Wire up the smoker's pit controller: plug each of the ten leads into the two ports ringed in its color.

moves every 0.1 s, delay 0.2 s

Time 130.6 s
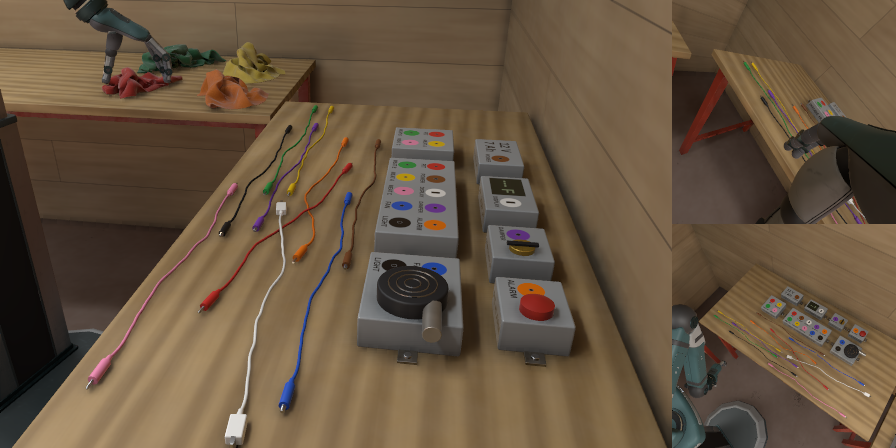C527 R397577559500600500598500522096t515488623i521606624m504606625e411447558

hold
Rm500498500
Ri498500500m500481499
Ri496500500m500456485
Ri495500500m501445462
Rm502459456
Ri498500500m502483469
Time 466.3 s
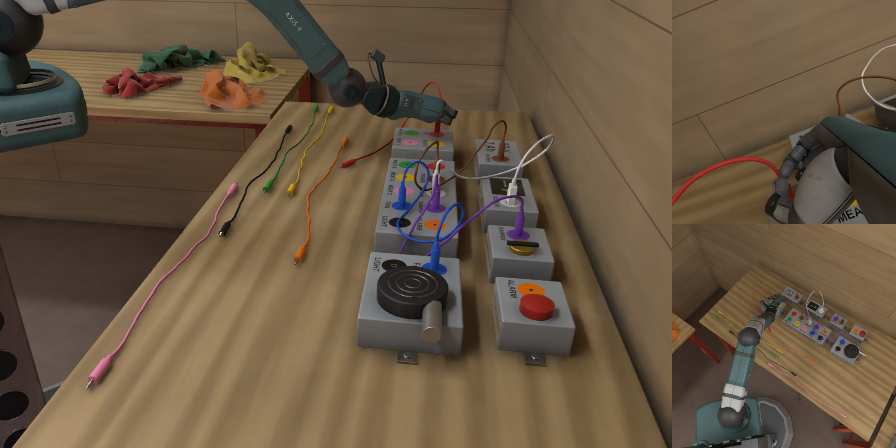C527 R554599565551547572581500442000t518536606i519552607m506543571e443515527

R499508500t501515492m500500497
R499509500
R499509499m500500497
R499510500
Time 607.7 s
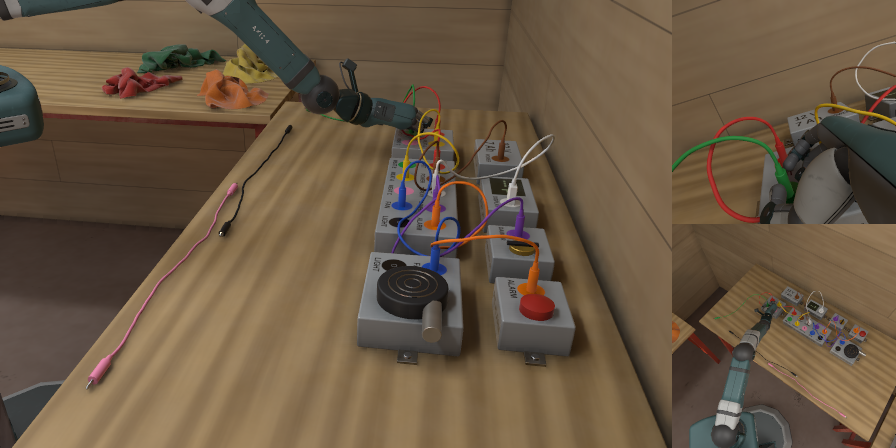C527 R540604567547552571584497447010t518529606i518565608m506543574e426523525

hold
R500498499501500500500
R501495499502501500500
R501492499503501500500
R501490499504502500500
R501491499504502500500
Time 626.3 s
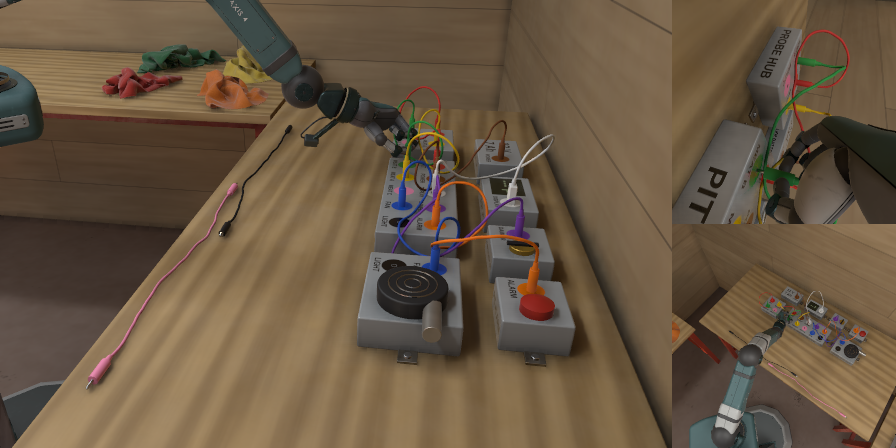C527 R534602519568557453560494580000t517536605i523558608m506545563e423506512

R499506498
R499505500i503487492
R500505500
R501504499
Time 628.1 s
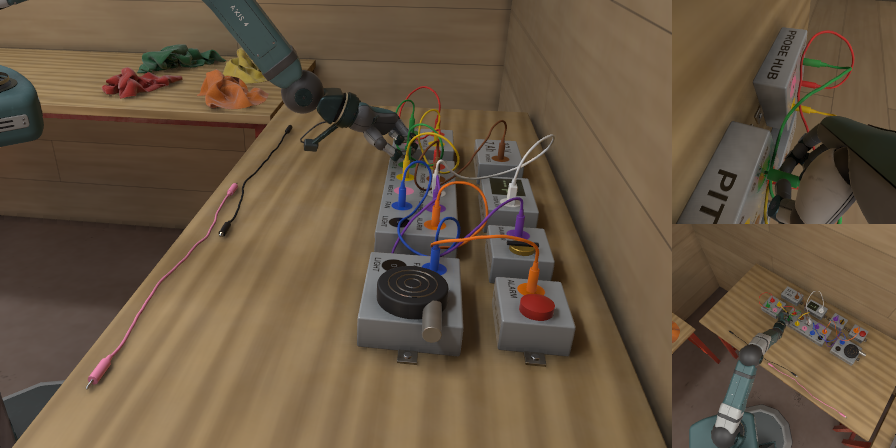C527 R534604518568557453560494580000t515536605i519558608m506545563e424508512

Rt502495500i499505500m500500506
Rm500500506
R500499500i500500501m500500506
R500497500m500499505
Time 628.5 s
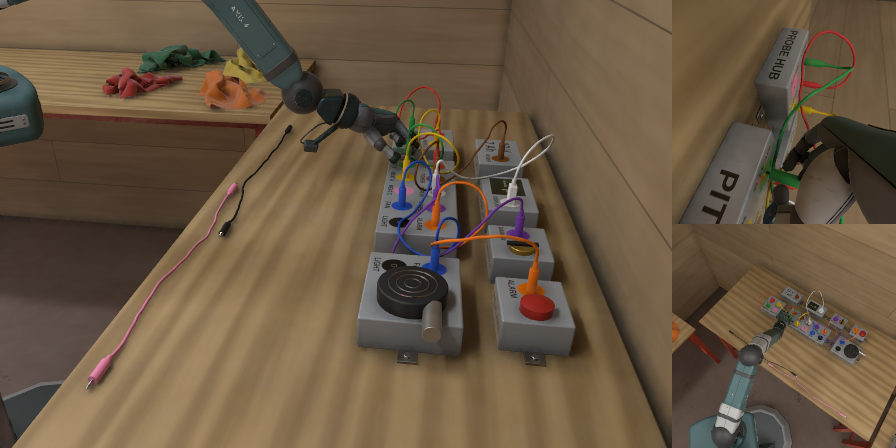C527 R534605518568557453560494580010t516529606i518565607m506544567e424508512

R500496500
R500497500m500500503
hold
hold
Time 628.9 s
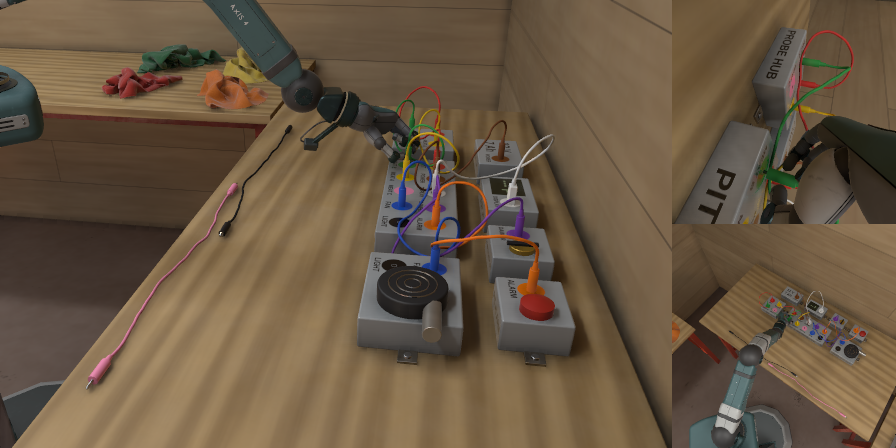C527 R534604518568557453560494580010t517529606i518565608m506543573e424507512

hold
R501496500498499499500
R501493501496498498500
R502490501494497497500
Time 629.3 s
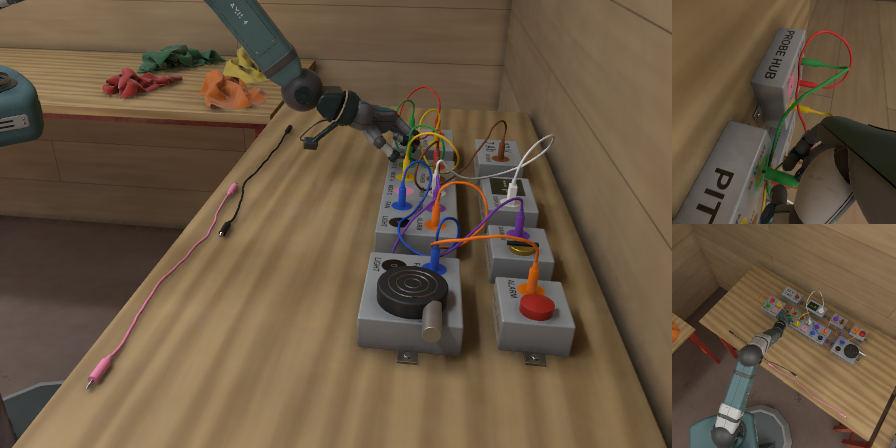C527 R534603518568556453560494580010t517529606i518565608m506543575e424507512

R503488501493497497500
R502489501494497497500m500500499
R501492501496498498500
R501496501498499499500
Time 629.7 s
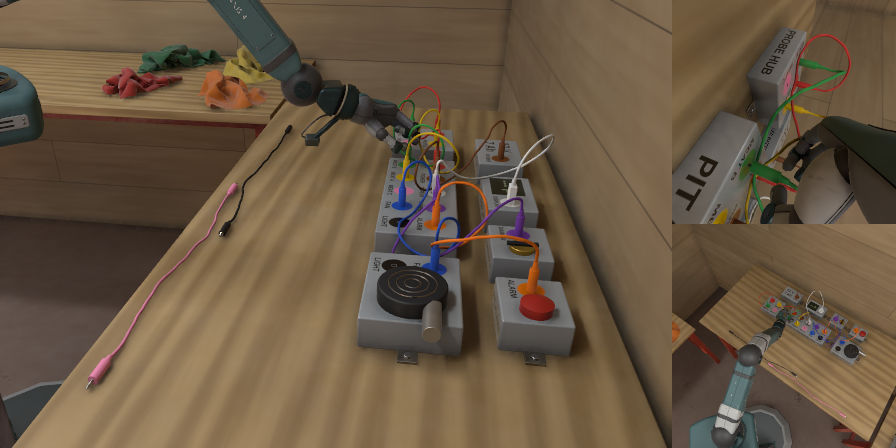C527 R535599519572549451556499583010t517529606i518565608m506543575e423506512

hold
hold
Rt501504501i501495500
hold
Rt500504500i500494499
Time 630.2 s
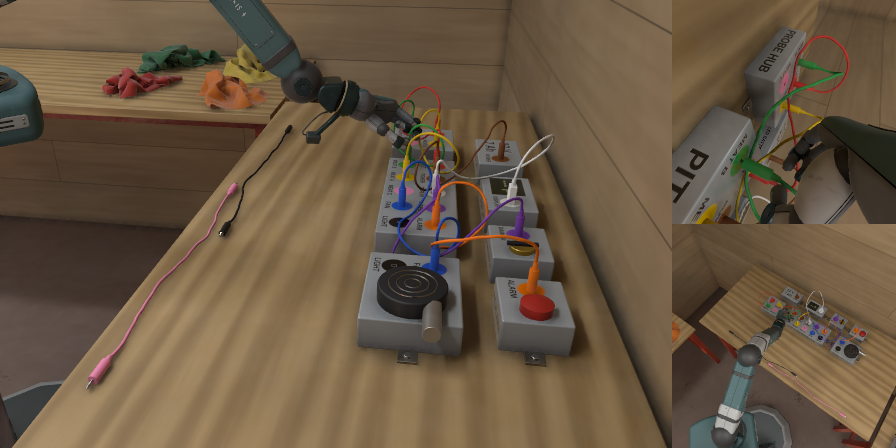C527 R536597519574547451555500583010t517529606i518565608m506543574e422505512

Ri500495500
Rt500502500i500495500
Rt500502500i501495500
Rt500503500i501495500
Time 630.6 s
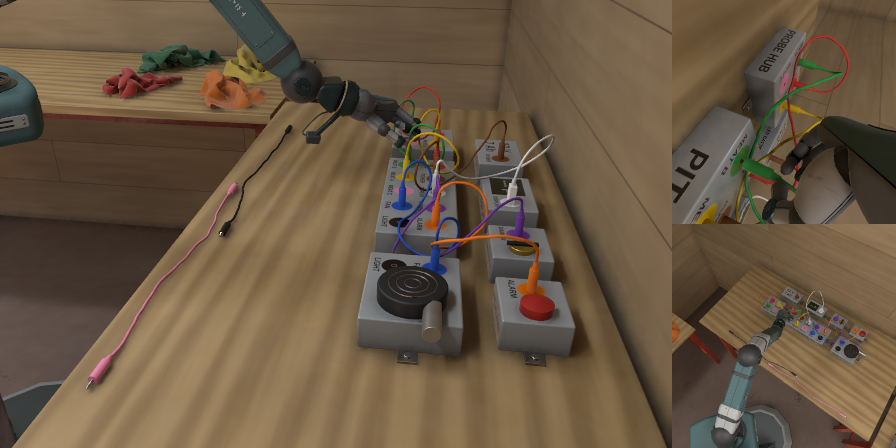C527 R536597519573547451555500583003t517533606i518559608m506543574e422505512

Rt500503500i501495500
Rt500503500i500495499
Rt500504500i500500499
Rt501505497i501494496m500500499
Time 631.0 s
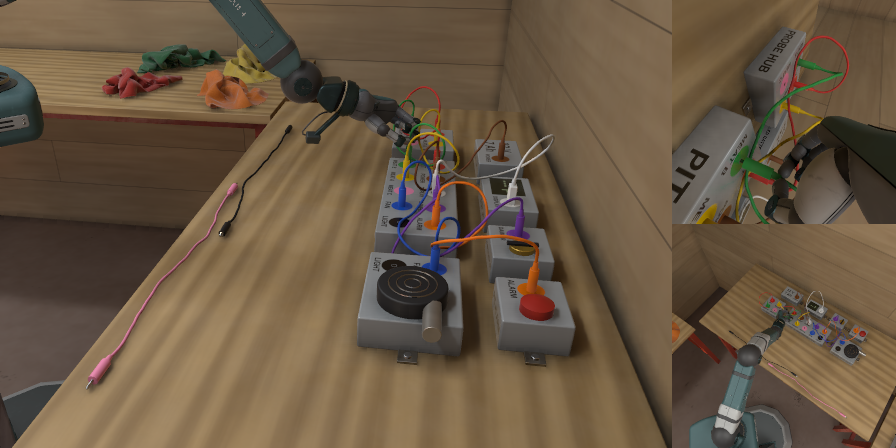C527 R535597519574547451555500583000t517535607i519553609m506543574e422505512

Rt501510494i502489493m500500497
R500501500t502514491i503485490
R499503500t502512493i503488492m500500497
R498505500t501510495i501489494m500500497
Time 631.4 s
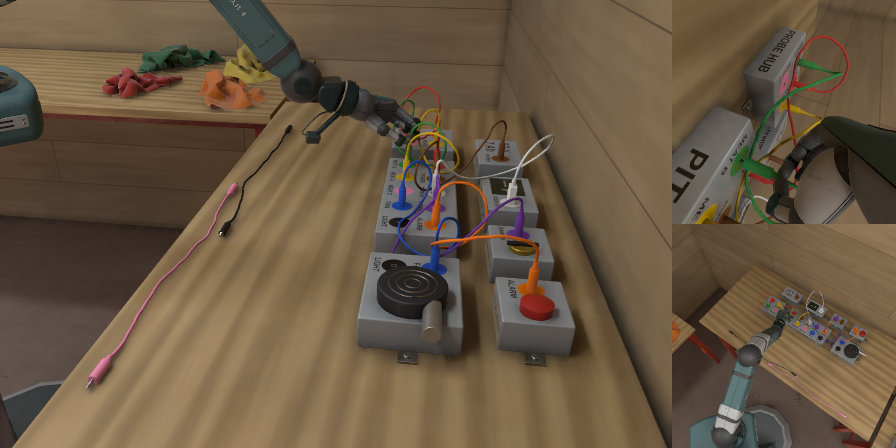C527 R536597519574547451555500583000t518537606i519552608m506543573e422505512

R498507500t501511494i502488493m500500497
R499508500t502513493i503487492m500500497
R499509499t502514492i502486490m500500497
R498509499m500500497
